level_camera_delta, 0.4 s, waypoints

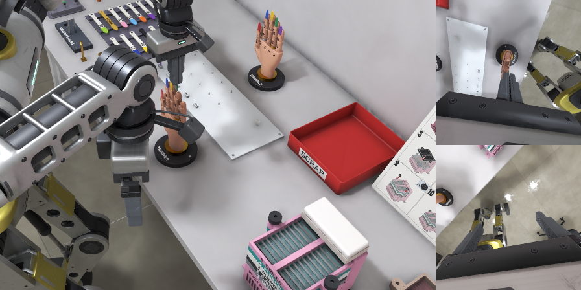R -89 601 487, 0 100 0, 10 0 -99, 110. L -50 707 880, 1 100 0, -84 0 -55, 1. Base. Camera 1758, 4 72 69, 100 -6 0

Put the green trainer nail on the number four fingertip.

R500500500 L501523501500500500499 B500500500
